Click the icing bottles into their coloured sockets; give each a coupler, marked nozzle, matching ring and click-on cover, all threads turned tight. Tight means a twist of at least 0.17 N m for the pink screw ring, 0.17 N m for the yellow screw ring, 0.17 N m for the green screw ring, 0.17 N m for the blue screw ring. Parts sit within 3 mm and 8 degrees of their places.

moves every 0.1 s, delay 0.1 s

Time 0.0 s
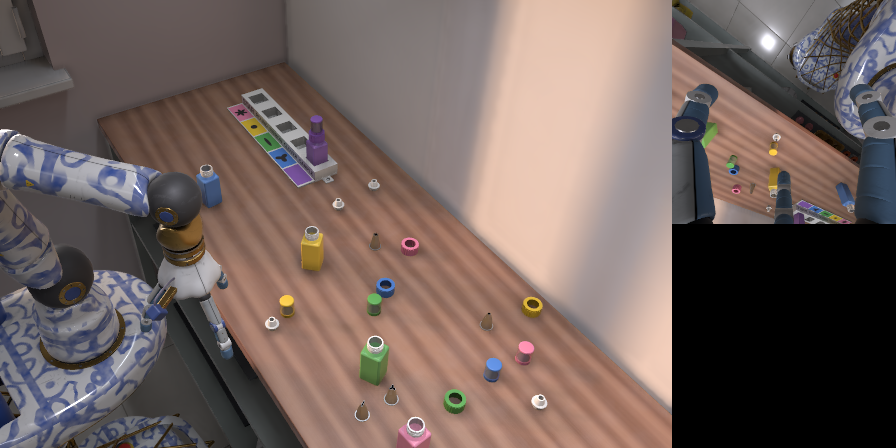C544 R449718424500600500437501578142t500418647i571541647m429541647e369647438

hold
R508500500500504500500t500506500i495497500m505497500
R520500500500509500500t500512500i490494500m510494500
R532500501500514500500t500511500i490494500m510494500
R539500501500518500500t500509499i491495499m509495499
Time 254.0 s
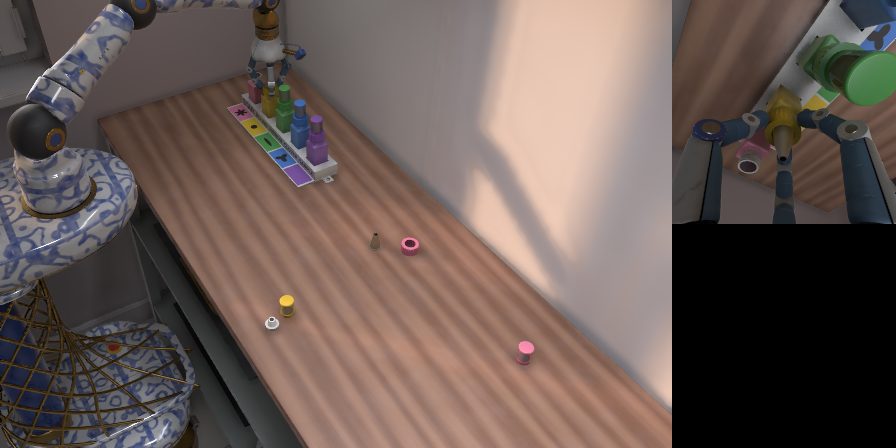C544 R463749646500600500422500438037t500473646i522512646m476514646e396672602

R500500500t500499500
R500495500500497500500t500499500i502502500
R500488500500491500500i502502500
R500486500500478500500
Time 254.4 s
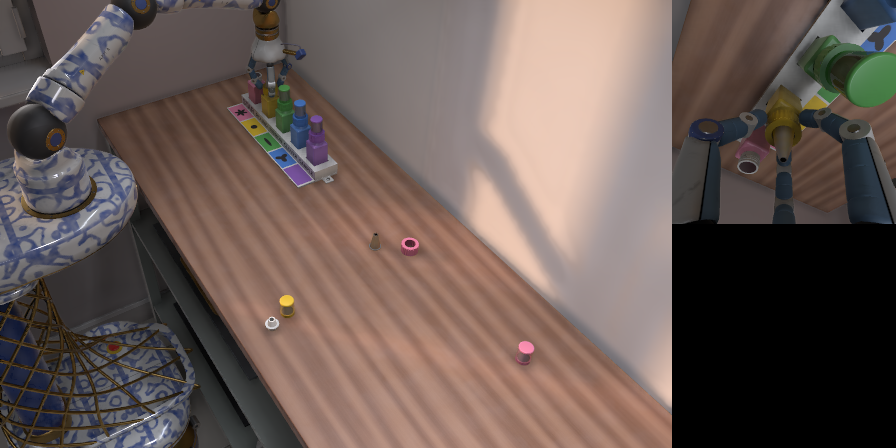C544 R463749646500600500423500436041t500471646i524513646m475515646e396672602

R500492499500460500500
R500497500501447500500i501500500
R500499500501443500500
R500500499501443500500t500499500
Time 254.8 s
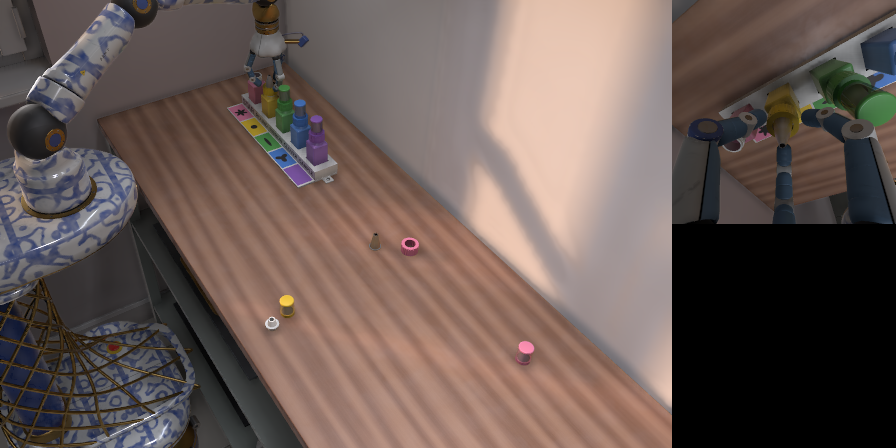C544 R463745646500600500474500403043t500470646i526515646m475515646e398670599

R500500500501442500500
R500499500501442500500
R500499500501442500500
R500500500501442500500
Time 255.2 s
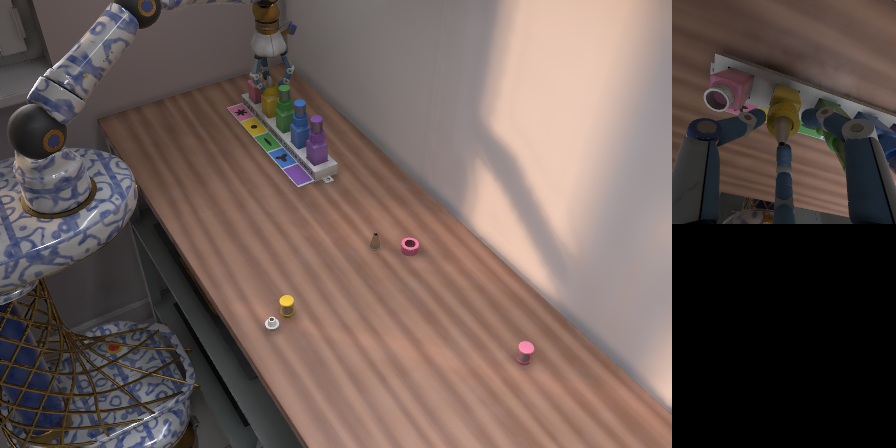C544 R463745646500600500545500410044t500470646i526515646m475515646e400669597

R500500500501442500500
R500500500501442499500
R499500500501443500500
R499500499500443500500
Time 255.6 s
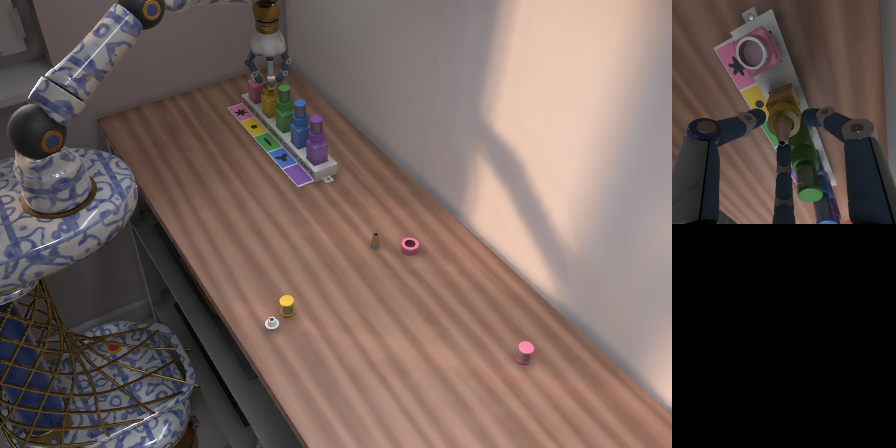C544 R463745646500600500596500473044t500469646i526515646m475515646e403668594

R500499499501442500500
R500499500501442500500e504500496
R500499500501443500500
R500500500500442500500
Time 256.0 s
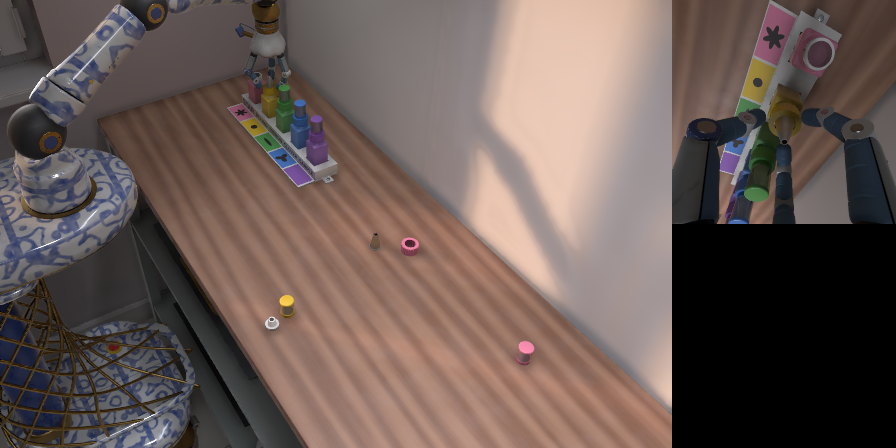C544 R463745646500600500579500561044t500469646i526515646m475515646e405668591

R500500499501442500500
R500500499501442500500
R500500500501442500500
R500499500501443500500
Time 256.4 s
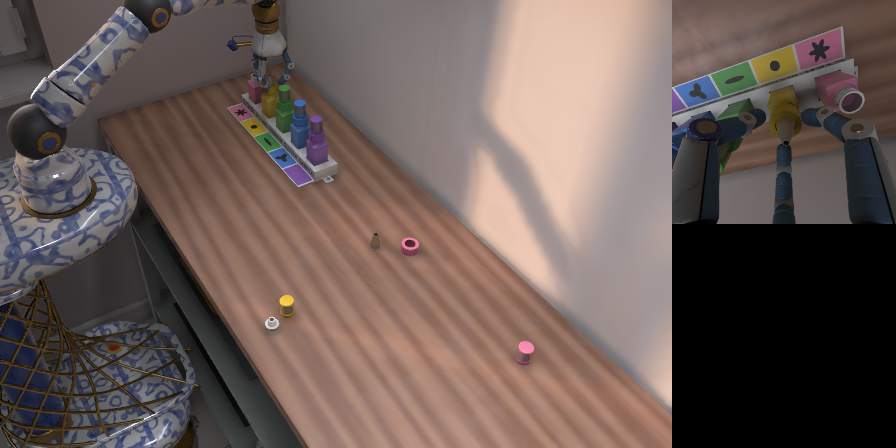C544 R463745646500600500517500599044t500469646i526515646m475515646e407668589

R500499500501442500500
R500500500501443499500
R500500500501443499500
R499504500500451500500t500504500i496498500m503498500
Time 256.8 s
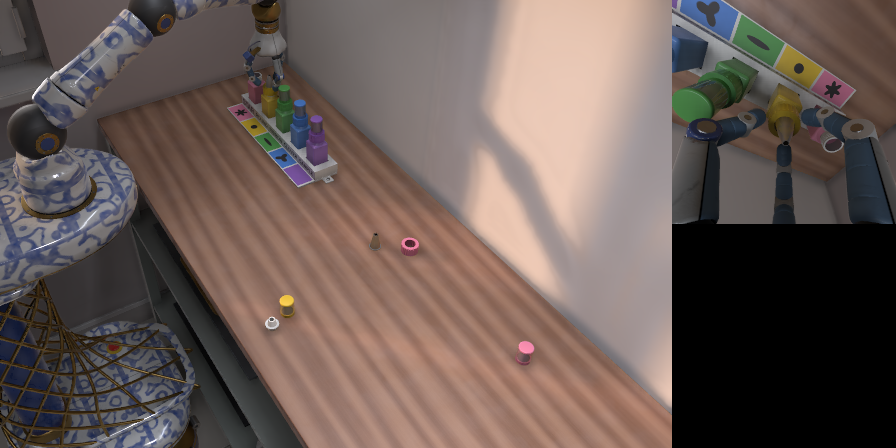C544 R463745646500600500432500573044t500469646i526515646m475515646e410668586

R500511500500465500500
R500513500501481500500t500504500
R500507500501492500500t500504500i496498500m503498500
R500501499500498500500t500504500i496498500m499501500
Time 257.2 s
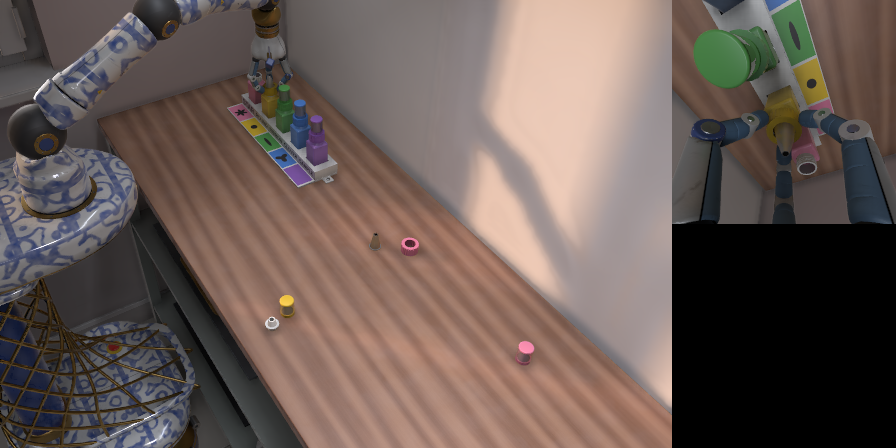C544 R463749646500600500407500536037t500474646i523513646m477513646e412670585

Rt500504500i501500500
Rt500507497i490494496m510494496
Rt500514494i482489490m520488491
Rt500515493i479488489m522487489
R500500500500506500500m521489490
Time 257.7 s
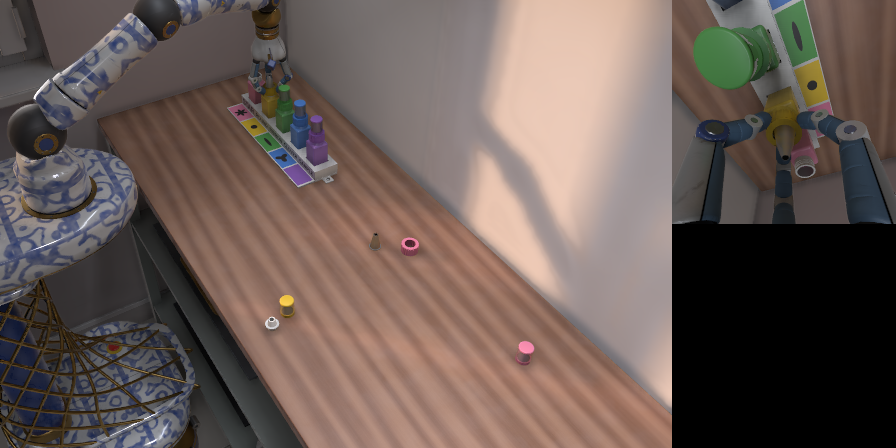C544 R463749646500600500407500536032t500477646i520512646m478512646e412670585

R500500500500517500500i481489490
R500500500499532500500
R500500500499545500500i480490490
R500500500499553500500t500515493i478489489m520487490
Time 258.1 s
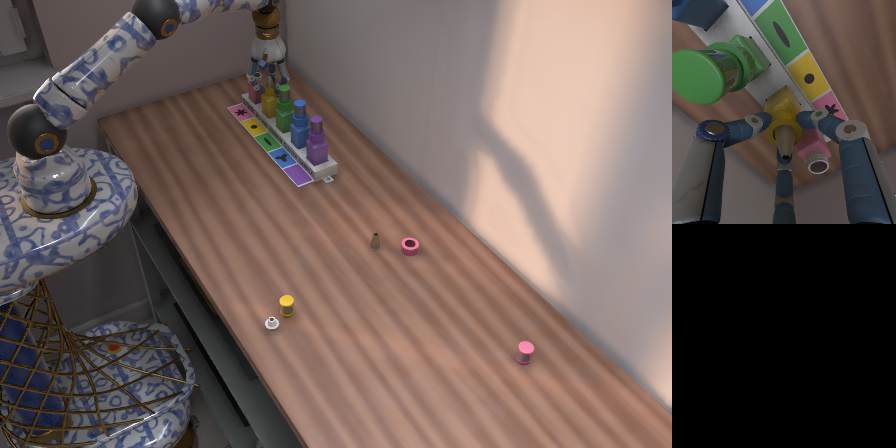C544 R463749646500600500429500571032t500477646i521511646m479513645e411670587

R500500499499556500500t500518491i475488486m522485487
R500500500499557500500t500520490i473487484m525484485
R500500500499557500500t500521490i471486483m526483484
R500500499499557500500
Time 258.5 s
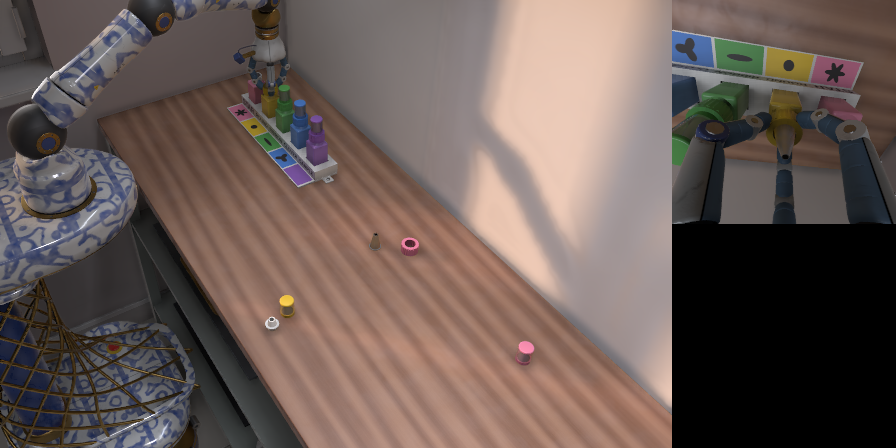C544 R463749646500600500503500600031t500477646i521511646m479513645e408669589

R500500499499556500500
R501500499499556500500
R501500499499557500500
R501500499499556500500
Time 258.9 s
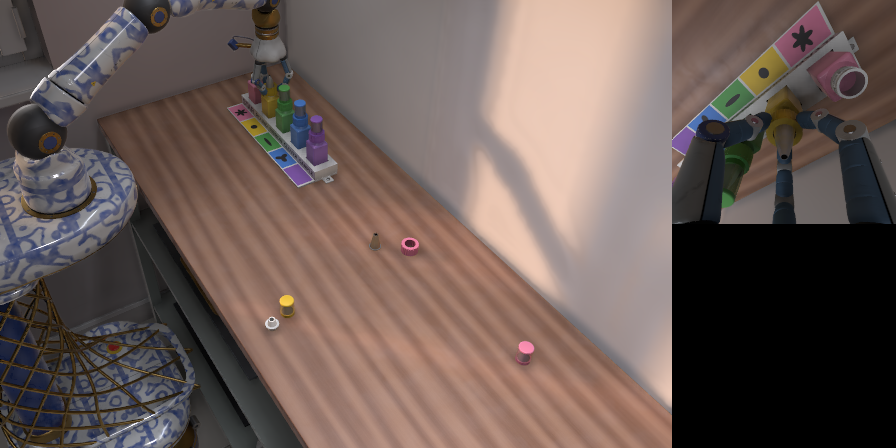C544 R463749646500600500568500573031t500477646i521511646m480513645e406669591

R501500499499556500500
R501500499499557500500
R500500499499556500500
R500500499500557500500
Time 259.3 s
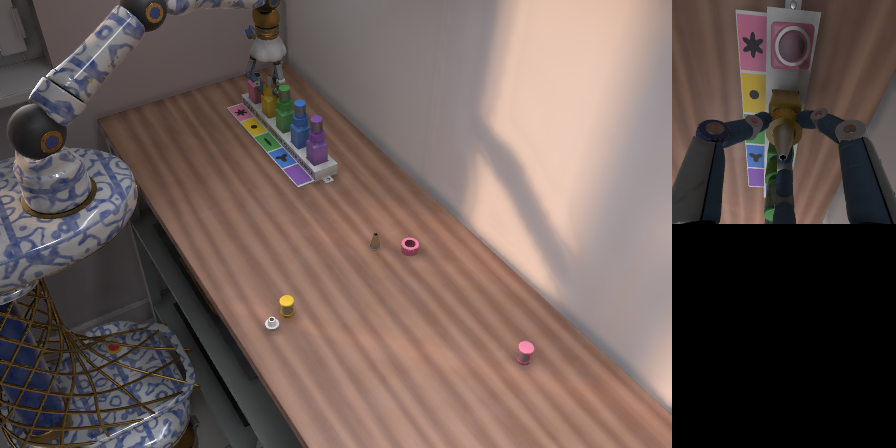C544 R463749646500600500600500491031t500477646i521511646m480513645e403670595

R500500499500556500500t500521489i471488482m525483484
R501500498499556500500
R501500499499556501500
R500500499499553501500
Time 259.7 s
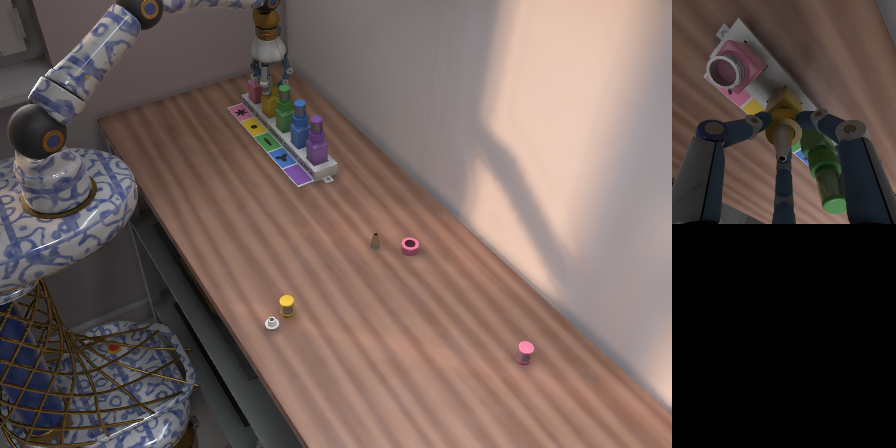C544 R463749646500600500570500428031t500476646i520511645m479512645e401670597

R500500499499548500500i472488484
R500500499499541500500
R500500499500533500500
R500500499500528500500
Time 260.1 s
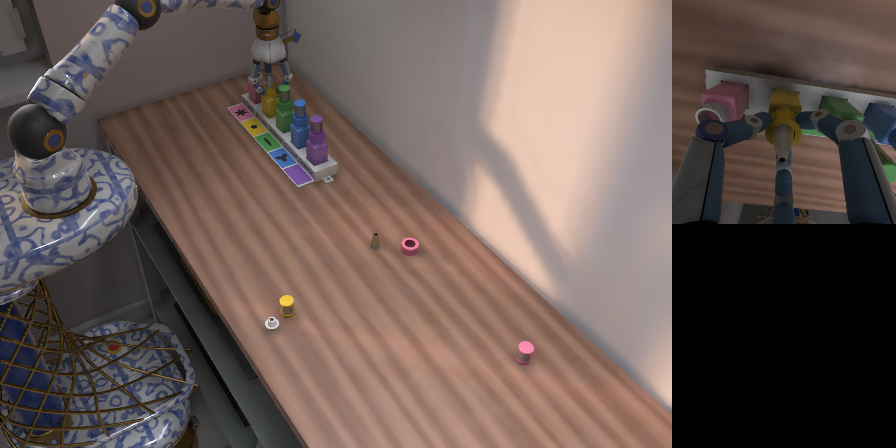C544 R463749646500600500511500401031t500477646i520511645m479512645e399671599

R500500499500523500500
R500500499499520500500
R500500499499519500500i470490484m524482485
R500500499500516500500
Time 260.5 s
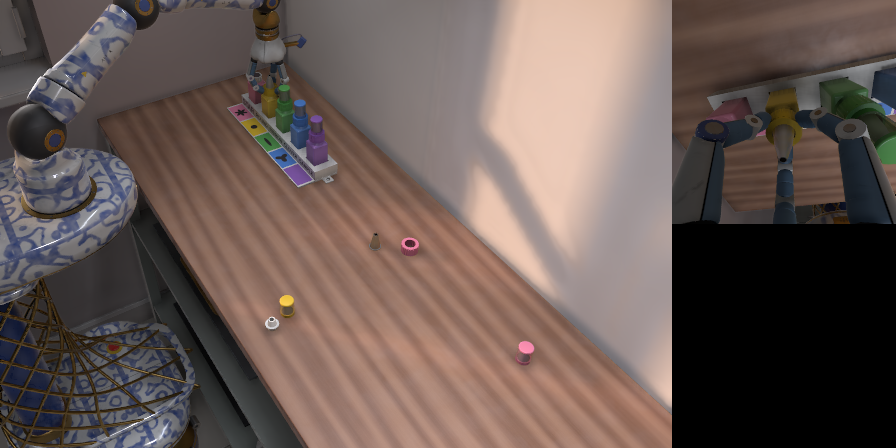C544 R463749646500600500479500402031t500477646i521509645m480513645e398672600

R500500500500499500500i469492483m522480484
hold
hold
hold
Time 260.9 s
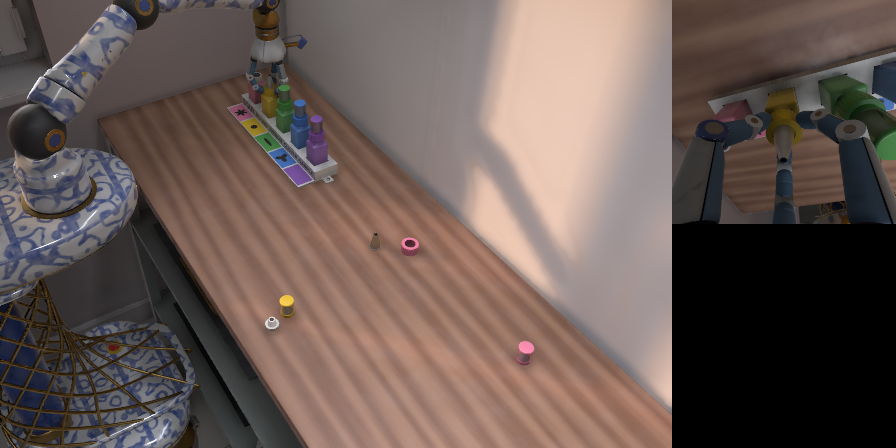C544 R463749646500600500477500403031t500477646i521511645m479512645e398672600

hold
R500500499500499500500t500519491i474488486m522484487
R500500499500498500500t500509496i487496495m510492495
Rt500499500i500500501m500500501
Ri501501500m499501500
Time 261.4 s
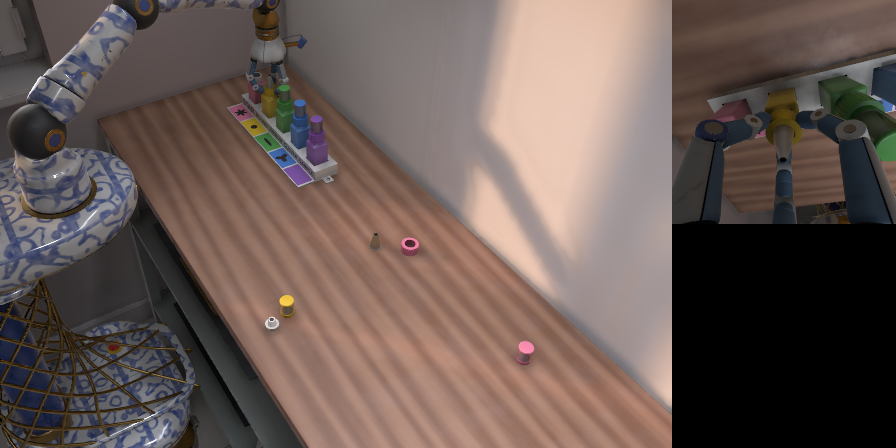C544 R463749646500600500479500402032t500476646i521511646m479512646e398672600

Rt500499500i501501500m499501500
R500500500t500499499i501502499m499501499
Rt500498500i501502500m498501500
Rt500498500i502502500m498501500
Rt500499500i501501500m499501500
Rt500501501i499500501m501500501
Rt500503501i497499501m502498501
Rt500503501m503498501
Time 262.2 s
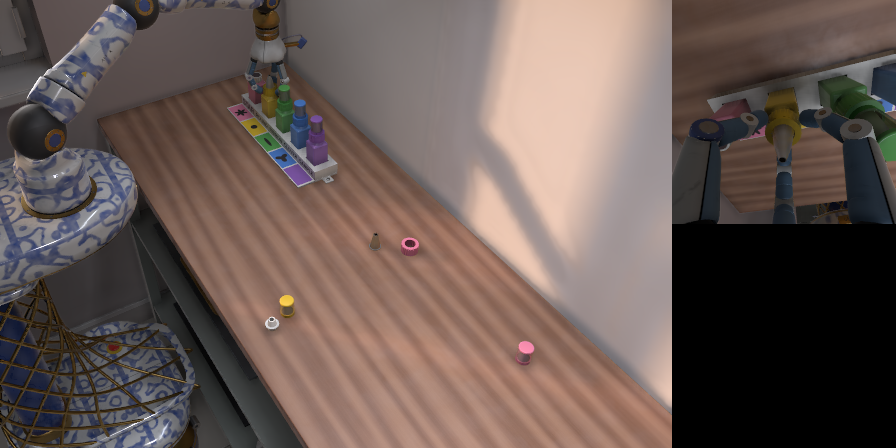C544 R463749646500600500479500402039t500473646i524513646m476514646e398672600

Rt500505500i496498500m504497500
Rt500500499i495497500m502499500
Rt500505498i494496498m506496498
Rt500514494i483490491m517490491
Rt500522490i475486484m526485485
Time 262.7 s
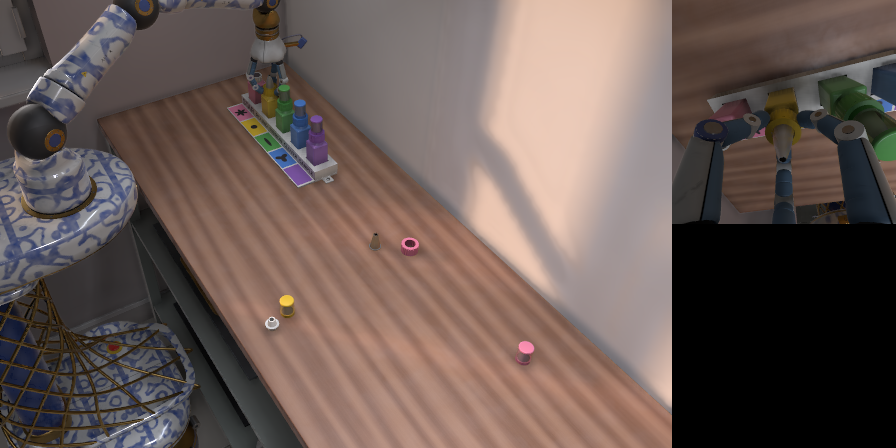C544 R463749646500600500479500402033t500475646i520512647m478512647e398672600

Rt500518492i479488488m521488488
Rt500517493i480489489m521488489
hold
R500499500500502500500
R500499500500504500500
R499499500500506500500
R500499500500509500500t500517492i478488487m521487488
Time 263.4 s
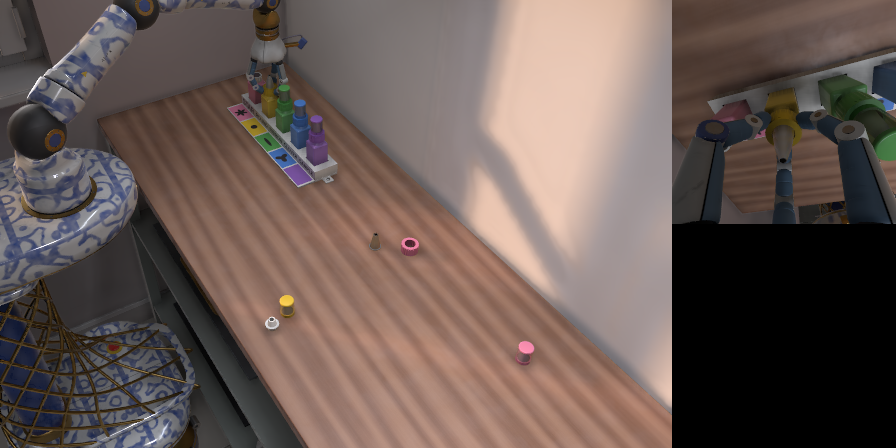C544 R463749646500600500476500403032t500476646i520511646m479513646e398672600

R500499500500510500500t500520491i475487485m523484486
R500499500500510500500t500522490i472486483m525482484
R500499499500510500500t500523489i470486481m525480483
R500499499500510500500i469487481
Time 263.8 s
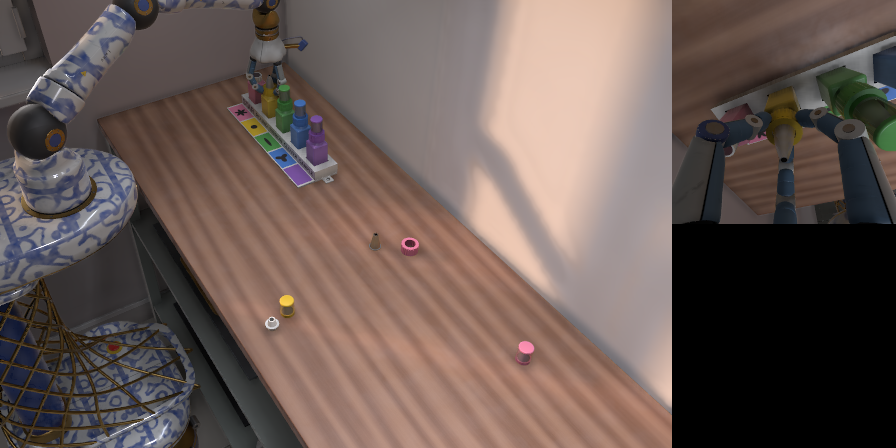C544 R463749646500600500464500407031t500477646i522509646m481514646e398672601

R501499499500507500500i468489482m523479484
R501499500500505500500
R500500500500498500500m522478484
Ri467490481m521477483
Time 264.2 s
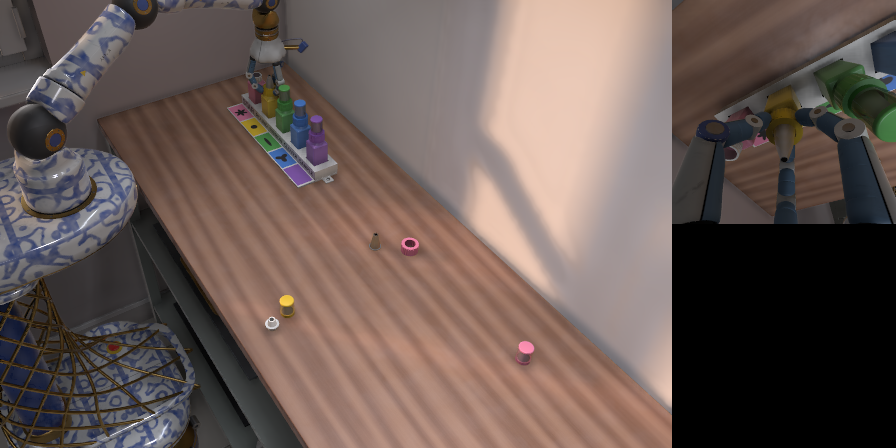C544 R463749646500600500455500410031t500477646i523509646m483515646e397672601

hold
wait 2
R500499499500500500500t500512495i483494492m512489493
R500499499500499500500t500501500i499500500m501500500
R500500499500499500500t500499500i501500500m499500500
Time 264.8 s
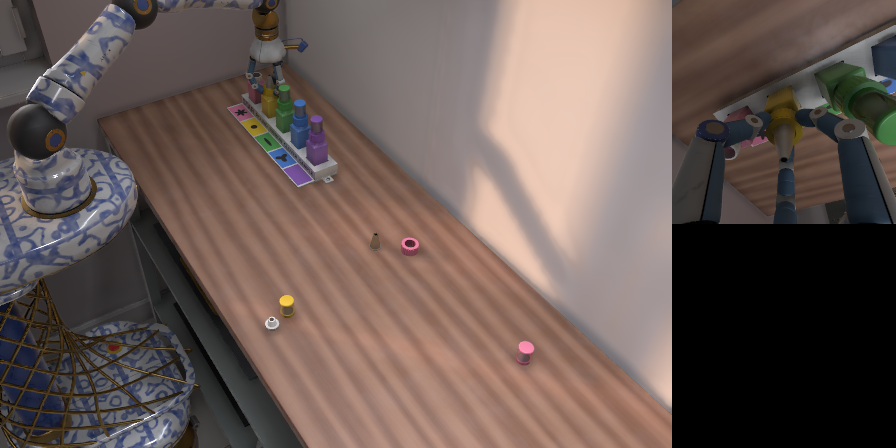C544 R463749646500600500459500409031t500476646i522509646m482514646e397672601

Rt500499500i501501500m499501500
R500500500t500498500i501501500m498500500
Ri501502500m498501500
Rt500497500i503502500m497502500
Ri502502500
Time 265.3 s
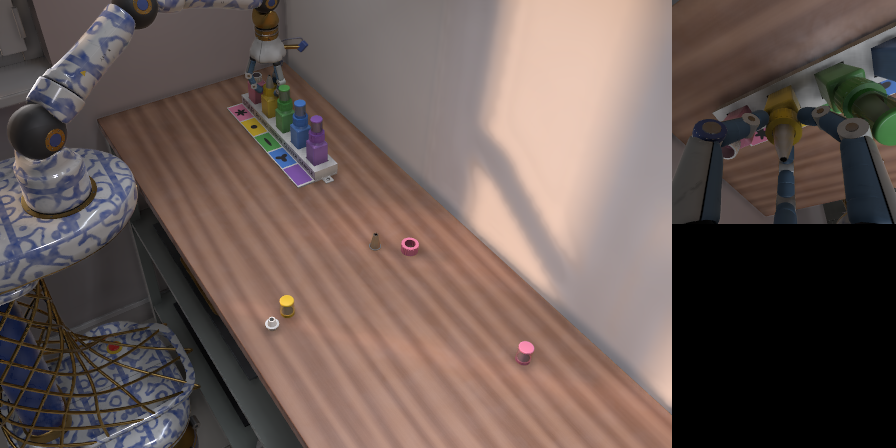C544 R463749646500600500460500408038t500473647i525511647m479516646e397672601

Ri502502500m497500500
R500493500500498500500i500502500m497499500
R500482499500495500500t500499500i500502500
R501469494500491500500t500501500i497501500m500498500
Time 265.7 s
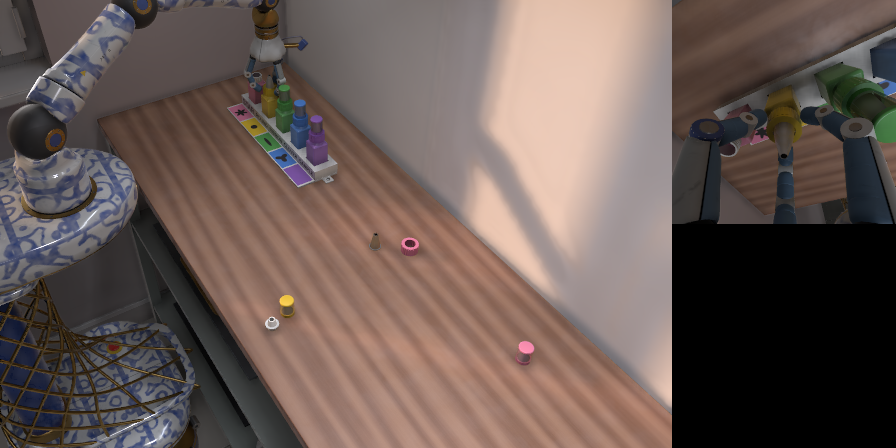C544 R463746646500600500463500407043t500471647i527513647m475516646e397670600

R502459486500487500500i498501500m500498500
R504458474500485500500
R505467460500485500500
R506479451500484500500
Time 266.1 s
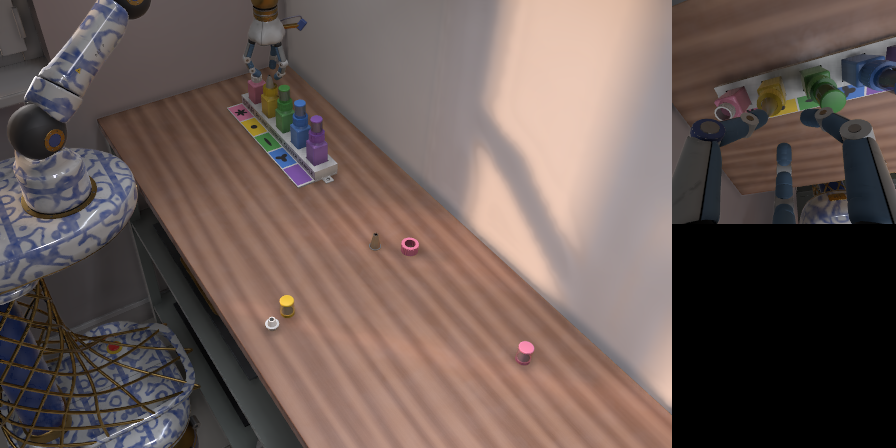C544 R464732638501600500480501402041t500472647i525514647m475514646e396663595

R506489446500484500500
R507498445499484500500
R507505444499484500500
R507509445499484501500
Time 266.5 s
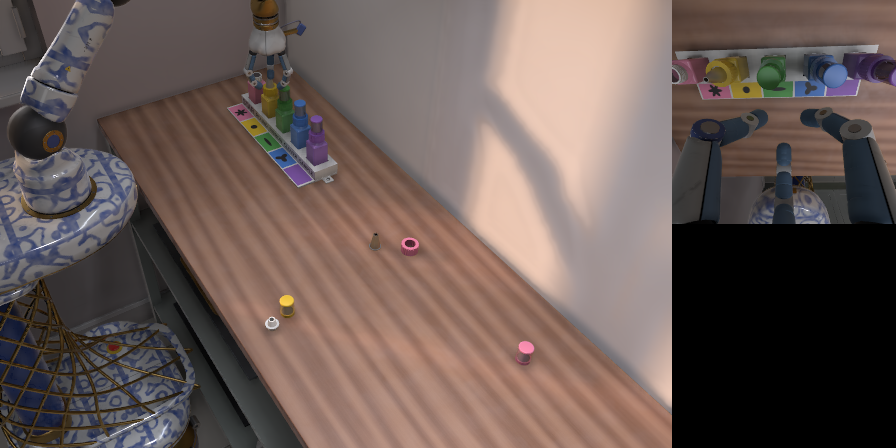C544 R466729616501600500503500400041t500472647i525514647m475514646e393650584

R507510446500485500500
R507510446500485500500
R507510445500484500500
R507511445499484500500
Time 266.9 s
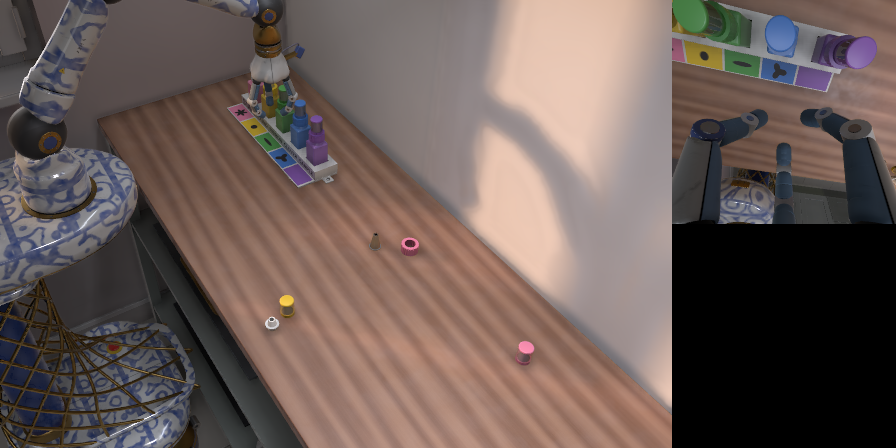C544 R468733593500600501525501403041t500472647i525514647m475514646e394644574

R507511445499485500500
R507510447500485500500
R507511447500484500500
R507511445500484500500
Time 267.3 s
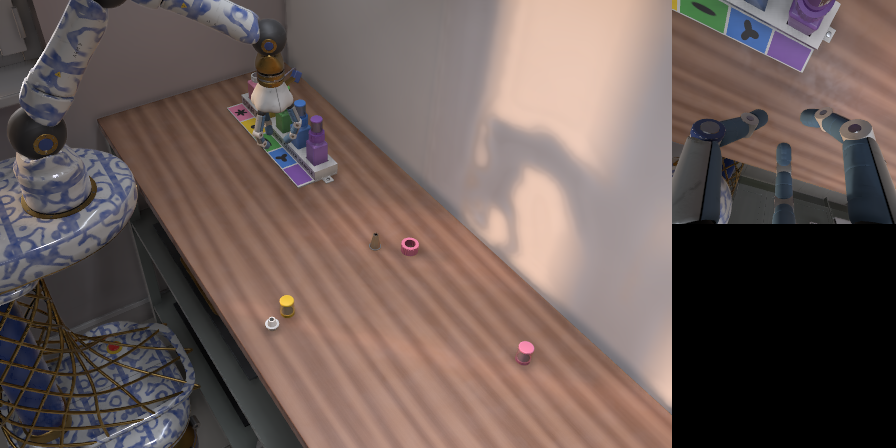C544 R471738567500600501549501413041t500472647i525514647m475514646e397642562

R507511445500484499500
R507511445500484499500
R507511445499485500500
R507511445499485500500
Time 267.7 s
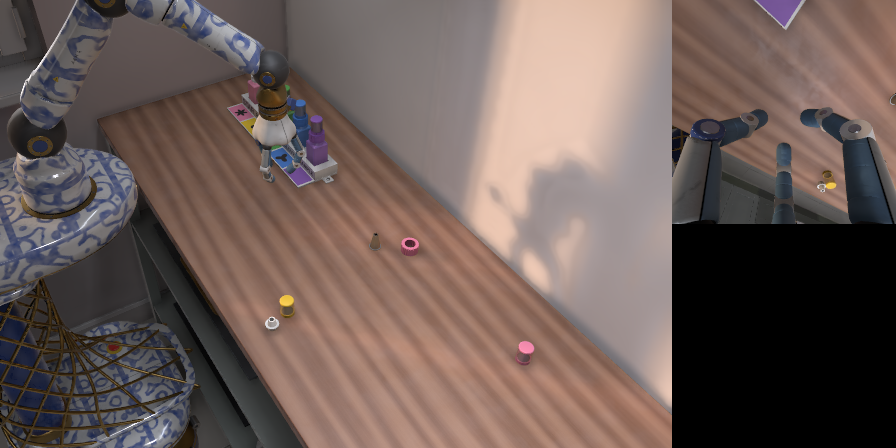C544 R473743546500600501566501425041t500472647i525514647m475514646e401642555

R507511447500484500500
R507511446500484499500
R507511445500484499500
R507511446500484500500
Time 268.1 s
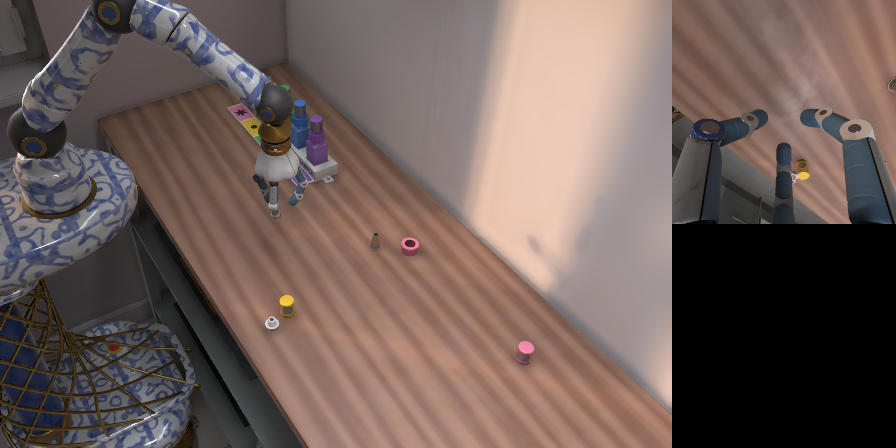C544 R475747523500600500581500441041t500472647i525514647m475514646e407645545

R507511445500484500500
R507512446500485499500
R506512447499485499500
R506513447499484499500
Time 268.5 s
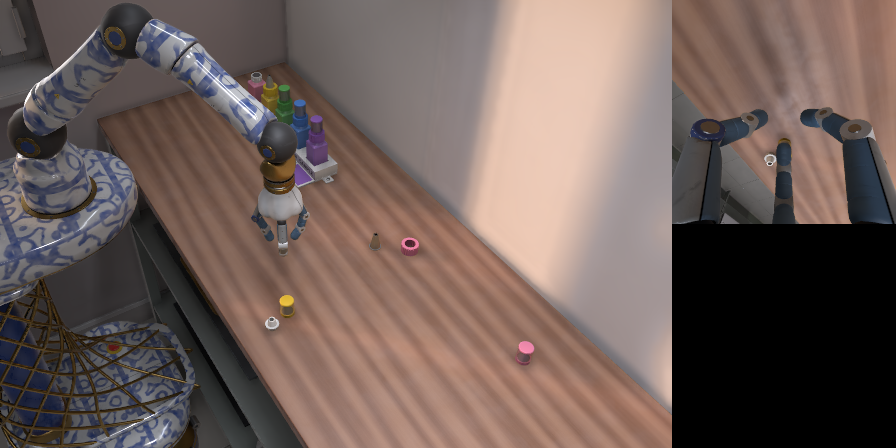C544 R477752501500600501592501461041t500472647i525514647m475514646e412650532

R507515447500484499500
R506516454500485499500
R504515467500487500500
R502511481499491499500
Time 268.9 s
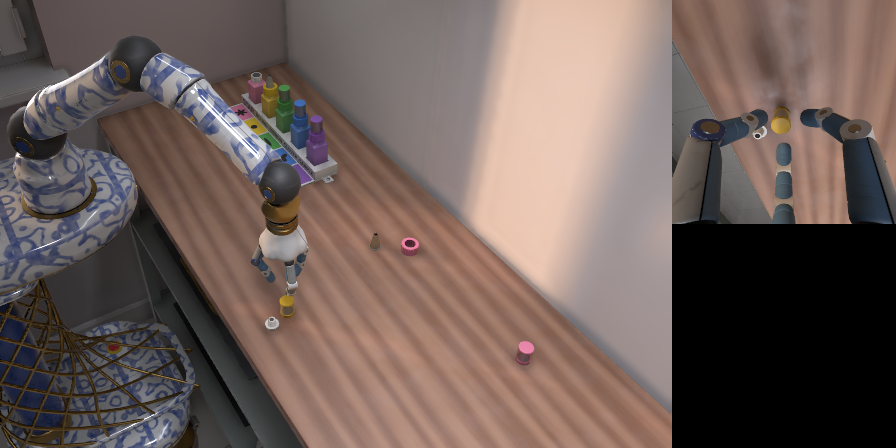C544 R479758480499600501599501483041t500472647i525514647m475514646e417659519

hold
R500501499
hold
R500500500
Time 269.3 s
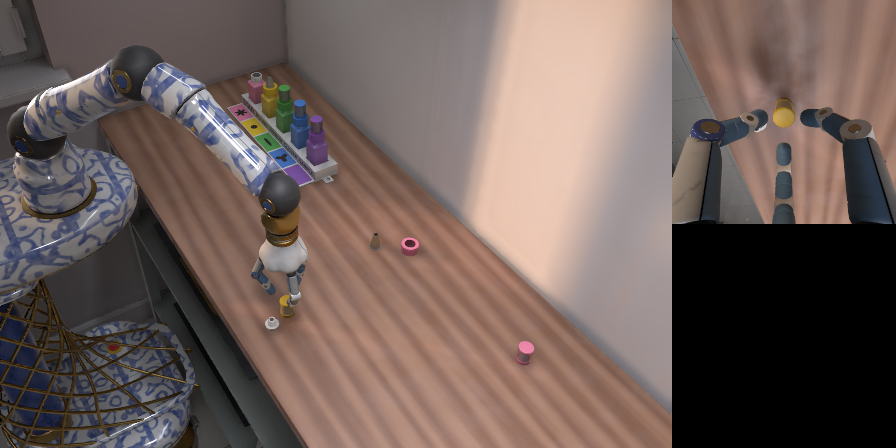C544 R479761477500600500599500488041t500472647i525514647m475514646e418662516

R500504500
R500513499
R500520499
R500521499
R500517500t500505500i495497500m504498500
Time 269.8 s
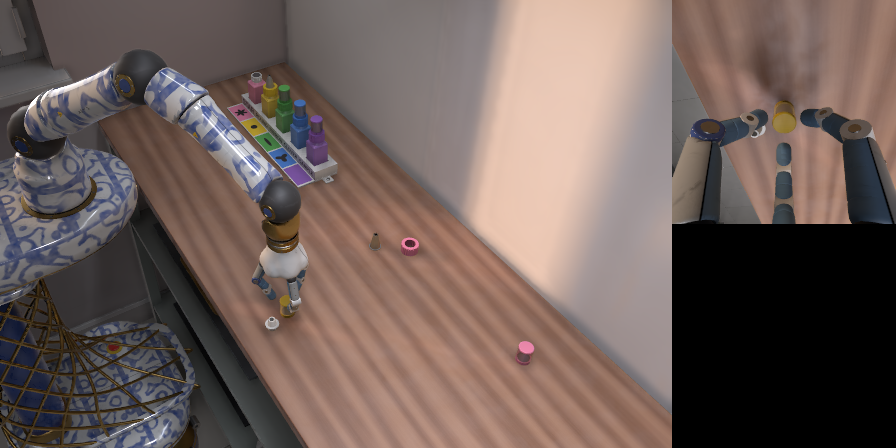C544 R479765477500600500599500488041t500472647i525514647m475514646e419664515

R500512500
R500507500t500505500i495497500
Rt500505500i495497500m504498500
Rt500505500i495497500m504498500
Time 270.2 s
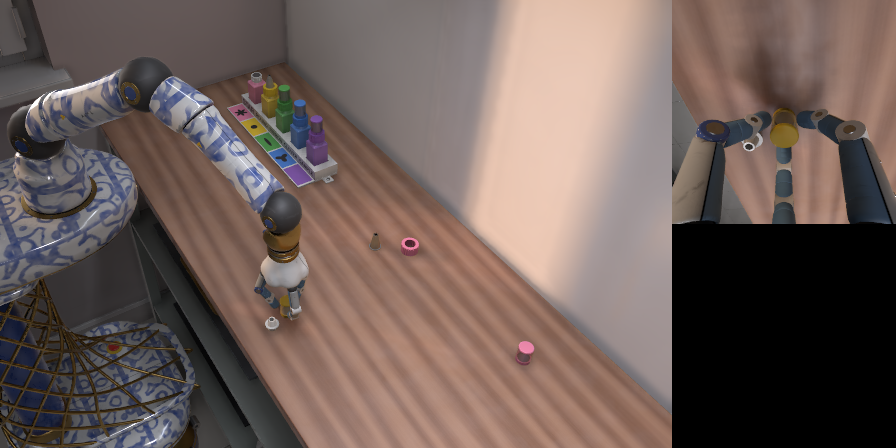C544 R480771476500600500599500488032t500476647i521512647m478512646e421667514

Rt500505500i495497500
Rt500500499i500500499m504498500
Rt500505498i494496497m505497498
Rt500512494i484490491m514492493
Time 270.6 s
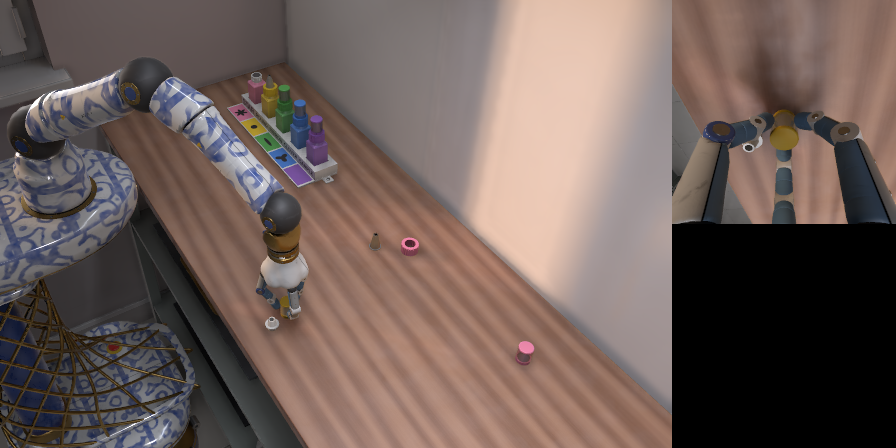C544 R480771476500600500599500488027t500479647i518511647m481511647e421667514

Rt500518492i477486487m520489488
Rt500514494i482489490m516491491
hold
hold
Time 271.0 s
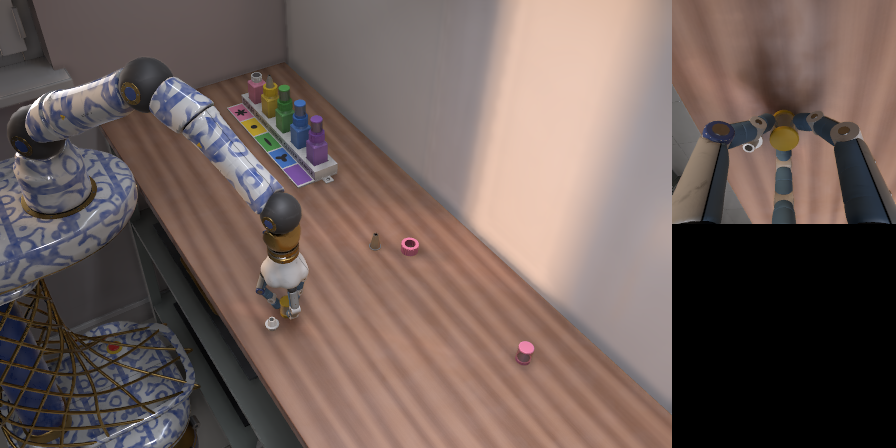C544 R480771477500600500599500488023t500481646i517510647m482510646e421667514

R500488503500498501500
R499475508500496501500
R497466521500494500500
R495466536500492500500
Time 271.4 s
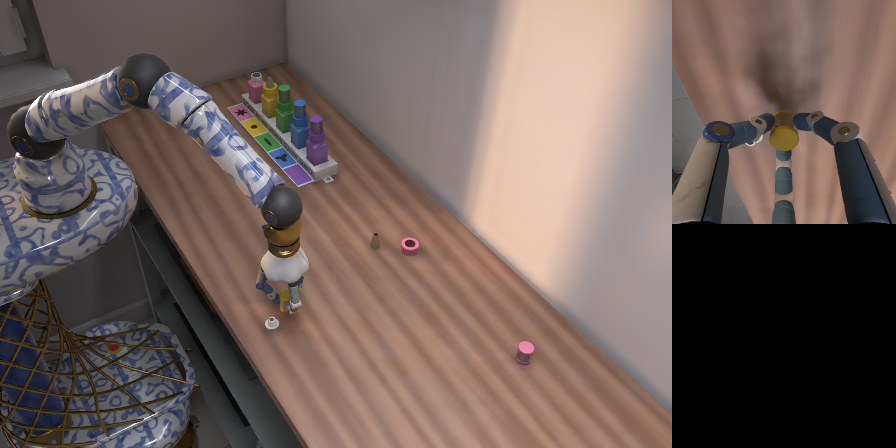C544 R479766478500600500600500491023t500481646i517510647m482510646e420664516

R494470547500491500500t500514493i481489489m517491490
R494476553500491500500t500516492i479488488m520490489
R493481555500491501500t500518491i477486486m522488487
R493484557501491501500t500516492i479487487m520490489
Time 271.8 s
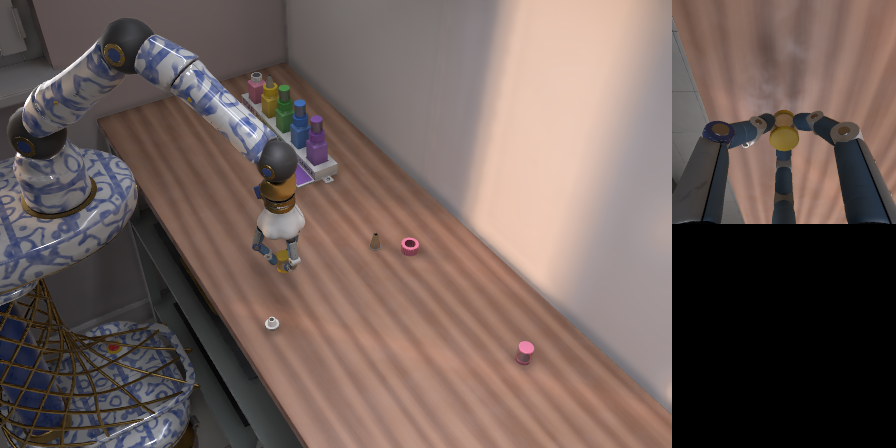C544 R478754496501600499600499503023t500481646i517510647m482510646e413652526

R493487556501492501500t500518491i477486485m521488487
R492487557500492501500i476486485m523488487
R492488558500491500500t500513494i482490490m516491491
R493488557501491500500m516492492
